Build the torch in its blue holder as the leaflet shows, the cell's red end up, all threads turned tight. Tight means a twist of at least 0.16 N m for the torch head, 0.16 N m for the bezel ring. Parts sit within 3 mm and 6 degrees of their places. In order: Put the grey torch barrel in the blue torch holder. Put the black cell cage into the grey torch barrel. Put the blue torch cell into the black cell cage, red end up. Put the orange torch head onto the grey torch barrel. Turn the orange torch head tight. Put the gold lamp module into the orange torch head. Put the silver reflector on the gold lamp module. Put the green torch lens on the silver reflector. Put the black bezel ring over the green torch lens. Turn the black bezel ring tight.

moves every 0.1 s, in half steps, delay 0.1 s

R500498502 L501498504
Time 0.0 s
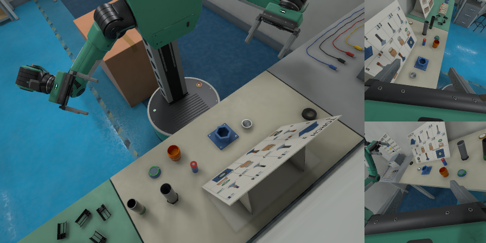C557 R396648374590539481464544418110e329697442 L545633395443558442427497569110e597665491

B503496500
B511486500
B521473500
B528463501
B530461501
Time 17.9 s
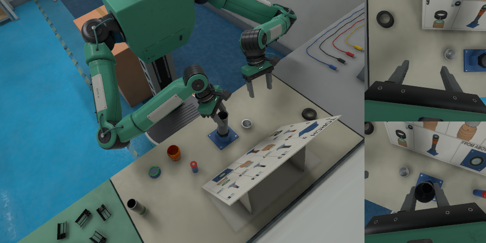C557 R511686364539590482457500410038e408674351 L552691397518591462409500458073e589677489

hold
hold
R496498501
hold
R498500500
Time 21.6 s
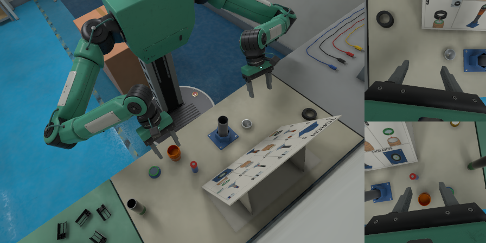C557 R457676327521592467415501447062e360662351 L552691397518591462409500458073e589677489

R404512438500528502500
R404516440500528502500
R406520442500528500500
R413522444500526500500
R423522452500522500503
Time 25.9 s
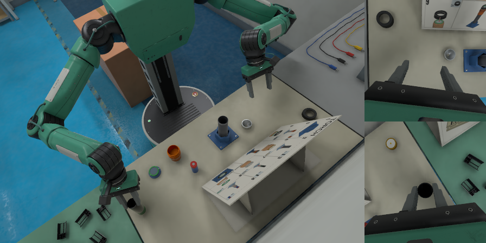C557 R428691291509592463402500478033e345661358 L551691397518591462409500458073e589677489

R514456518500496500500
R531450532500490500500
R549444551500484500500
R562442565500480500500
R570442575500478500500
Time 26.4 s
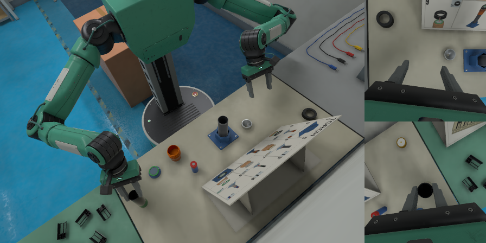C557 R434681297511592463404500472033e348659356 L551691397518591462409500458073e589677489

R573446579500478500500
R573450579500478500500
R575454579500478500500
R576454581500478500500e553466471
R576454581500478500500e545440470
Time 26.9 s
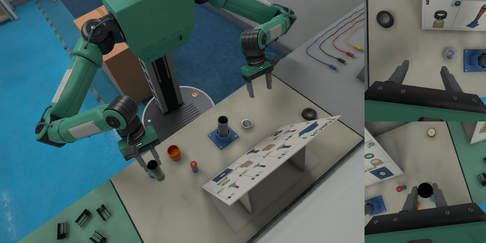C557 R454667319519592466412500452033e363656349 L552691397518591462409500457073e589677489

R576456581500478500500e547434472
R576460582502478500500e562448475
R576464582502478500500e567452478
R578466582500478500500e567452480
R578472584500478498500e576464484
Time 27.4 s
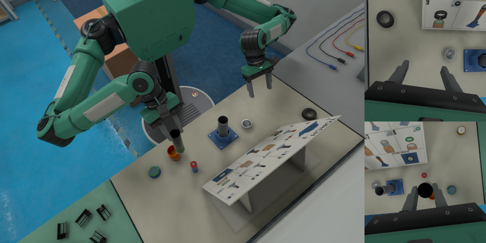C557 R474656340524592470424500436033e378641343 L552691397518591462409500458073e589677489

R579478586500478498500e584466489
R581484586500478500500e582460491
R578492584500478500500e585468495
R574502581502478500500
R566510572502480498500
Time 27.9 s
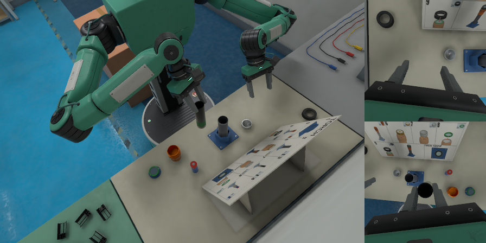C557 R493652360529592475436499423033e395633341 L552691397518591462409500457073e589677489

R547508552500486498500
R525504532
R509500516500496500500
R504500507
hold
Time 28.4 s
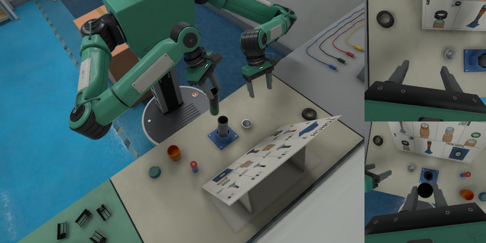C557 R504654372532592478445499416033e408633342 L552691397518591462409500458073e589677489

hold
R498498502
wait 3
R496498501
R496498499
hold
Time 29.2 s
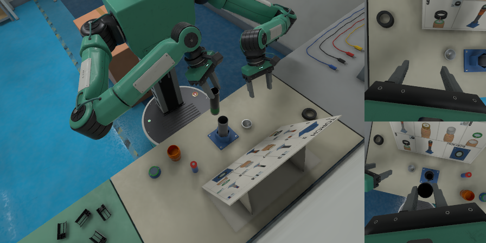C557 R504655372532592478445500416033e408633342 L552691397518591462409500458073e589677489

hold
hold
R503500495
R509502486
R519506474
R526508466
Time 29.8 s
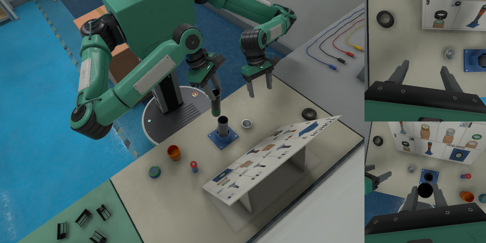C557 R506655369532592479445500416033e409634342 L552691397518591462409500458073e589677489

R523506471
R514504481500500498500
R506504491
R499506496
R498506500
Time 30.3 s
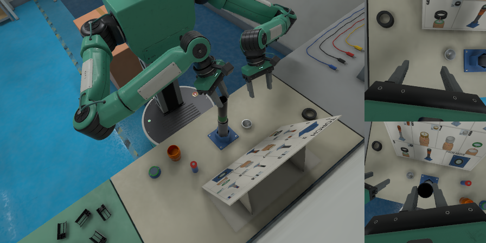C557 R510658364533592479445500416033e410635342 L552691397518591462409500458073e589677489

R496508501
R498510502
R498514502
R498514500
hold
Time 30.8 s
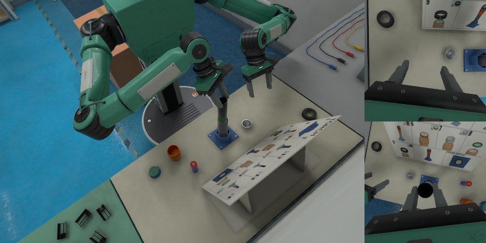C557 R510658364533592478445499416033e410636342 L552691397518591462409500458073e589677489

hold
hold
R496504501
R496494503
R491482508
R485472517
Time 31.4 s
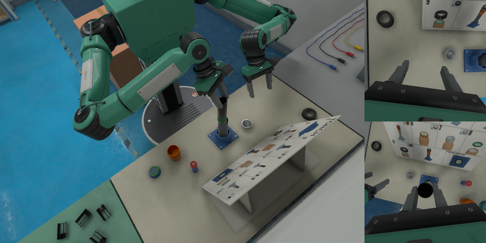C557 R510658364533592479445500416033e410636342 L552692397518591462409500458073e589677489

R477478529
R473492536
R474498532
R478500523
R488498513
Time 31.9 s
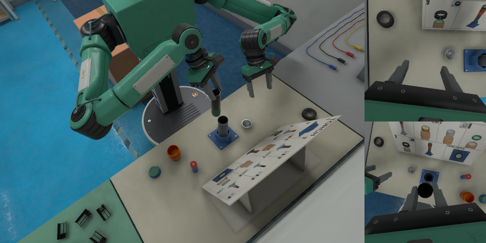C557 R504655371533592478445500416033e408634342 L552691397518591462409500458073e589677489

hold
R498498502
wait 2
R503500495
R510504488
R520506476
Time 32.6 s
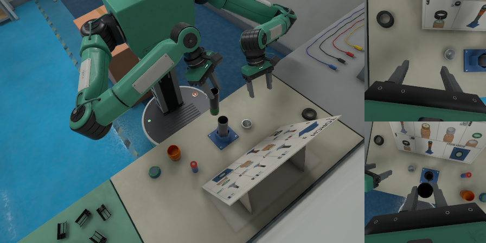C557 R504655371533592479445500416033e408634342 L552691397518591462409500458073e589677489

R526508466500500498500
R523506471
R514504481
R506504491498500498500
R500506498
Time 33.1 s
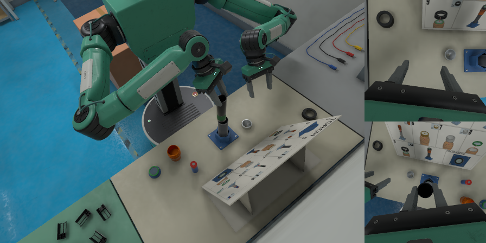C557 R510657364533592479445500416033e410635342 L552691397518591462409500458073e589677489

R498508500
R498508500
R498510500
R496514503
hold
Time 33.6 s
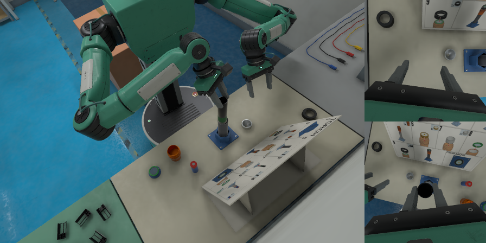C557 R510658364534591477445500416033e410636342 L552691397518591462409500458073e589677489

hold
hold
R498504500
R496494503
R493482507
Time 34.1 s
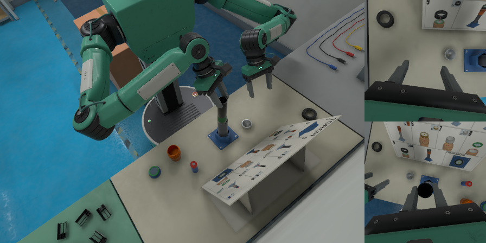C557 R510658364534592478445500416033e410636342 L552692397518591462409500458073e589677489

R487472515
R477478527
R470490535500500502500
R472498532
R480500522
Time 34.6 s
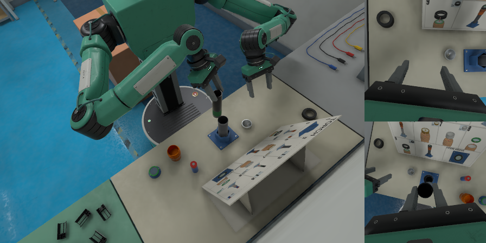C557 R505655370533592478445499416033e409634342 L552691397518591462409500458073e589677489

R488500513
hold
hold
hold
R503500495
R512502487
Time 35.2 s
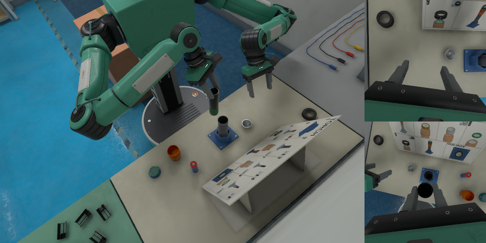C557 R504655371532592478445500416033e408634342 L552691397518591462409500458073e589677489

R520506476500500498500
R526508468
R523506471499500496500
R514504481
R504504491
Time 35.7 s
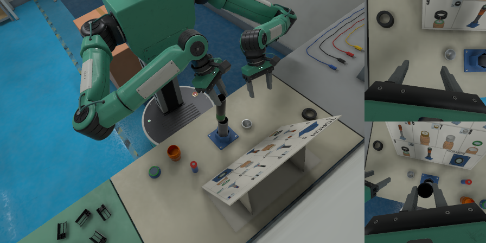C557 R510657365534591478445500416033e410636342 L552691397518591462409500458073e589677489

R500504498
R498506500
R498510500
R498510500
R496512503
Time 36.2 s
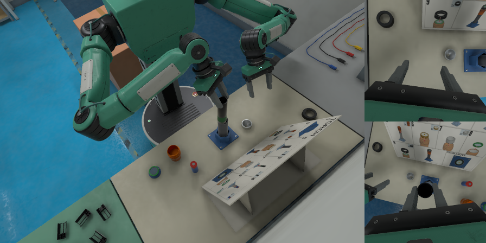C557 R510658364535591478445500416033e409637342 L552691397518591462409500458073e589677489

hold
hold
hold
R498504500
R498494502
R494482509
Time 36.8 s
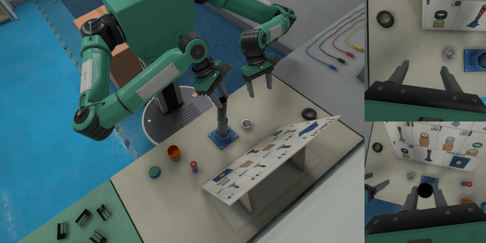C557 R510658364534591477445500416033e409636342 L552692397518591462409500458073e589677489

R487472517500500502500
R477478527
R470490535500500502500
R471498530
R480500522502500502500
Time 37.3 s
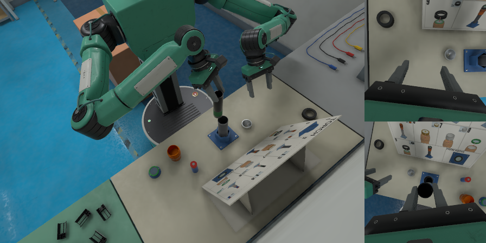C557 R506655369533592478445500416033e409634342 L552691397518591462409500458073e589677489

R488500513
hold
hold
hold
R505500495
R513502485498500498500
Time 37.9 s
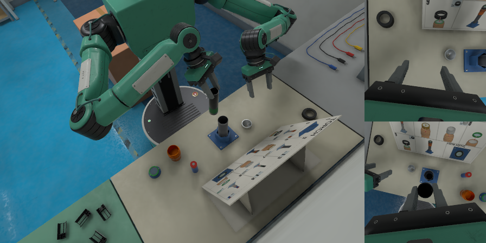C557 R504655372533592479445500416033e408634342 L552691397518591462409500458073e589677489

R521504475
R527506470497500496500
R523506473
R516504480497500496500
R506502491
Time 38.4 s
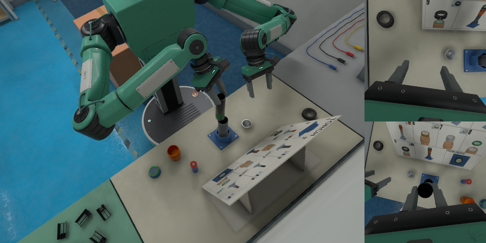C557 R510657365534591477445500416033e410636342 L552691397518591462409500458073e589677489

R500504498
hold
hold
hold
R498500500
R498502500
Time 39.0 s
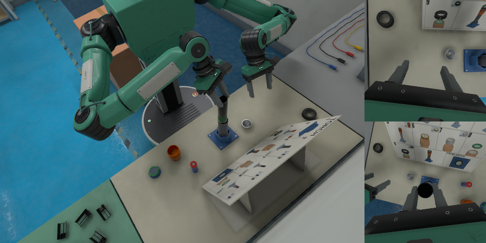C557 R511657364535591477445500416033e410636342 L552691397518591462409500458073e589677489

R498506500
R498508502
R498508502
R498510502
hold
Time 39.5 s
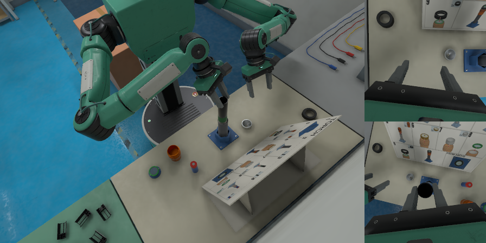C557 R511658364535591476445499416033e410637342 L552691397518591462409500458073e589677489

hold
R498502500
R498496502
R500494502
hold
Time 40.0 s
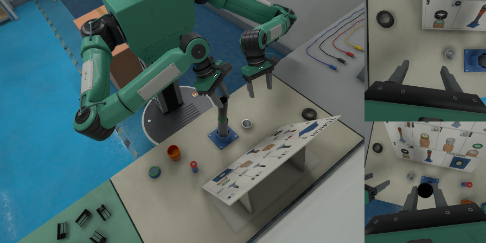C557 R511658364535591477445500416033e410636342 L552692397518591462409500458073e589677489

hold
hold
R498498502
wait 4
R500500502
R500502502
R498506500
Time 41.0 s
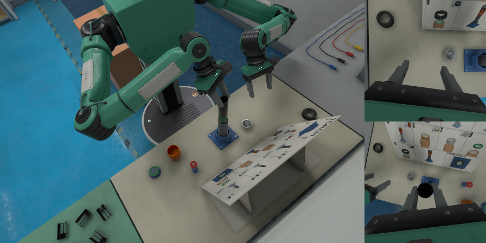C557 R511658365535591477445500416033e411636343 L552691397518591462409500458073e589677489

R496506501
hold
hold
hold
R498512500
R498526500
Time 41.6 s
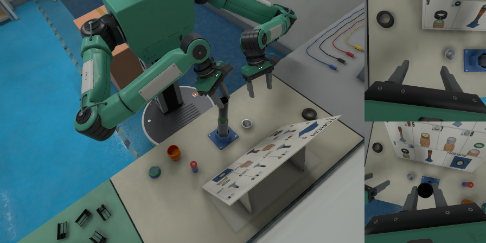C557 R511659365535591477445500416033e410637343 L552691397518591462409500458073e589677489

R498542500
R498550500
R498556500
R498556500
R498558500
